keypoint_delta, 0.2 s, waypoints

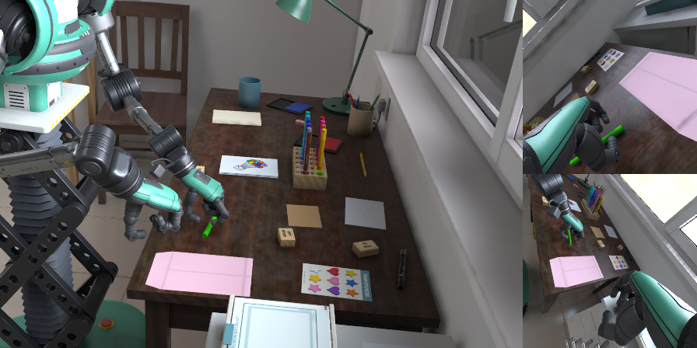R -145 580 888, 0 100 0, 80 0 60, 14, tips 18 26 107, 17 67 108, 7 44 74, -10 40 66, -21 39 60. L -75 752 1225, 2 100 1, -98 2 22, 14, tips 17 -27 107, 17 -67 108, 7 -43 74, -10 -40 66, -21 -39 59. Base. Camera 780, 3 44 90, 100 -8 0

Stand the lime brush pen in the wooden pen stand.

R500500499496500500504500504t500500500i500500500m500500500r500500499l500500500 L505525496496500500505500500t499501500i500500500m500500500r500499499l500500500 B500500500
